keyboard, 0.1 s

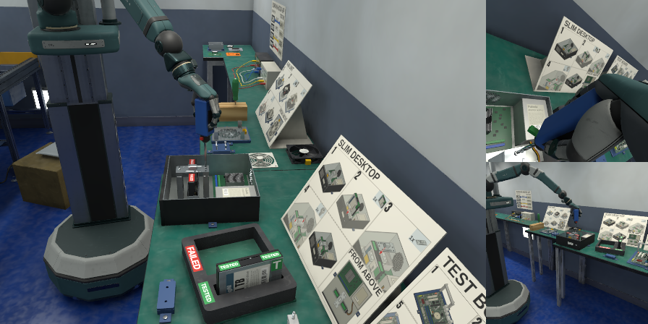R -97 404 1002, 2 100 -7, 80 -6 -59, 36, tips 17 20 124, 20 71 124, 4 72 125. Base. Camera 661, 1 47 88, 100 -2 0

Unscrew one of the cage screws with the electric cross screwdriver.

> a1 r5 x14
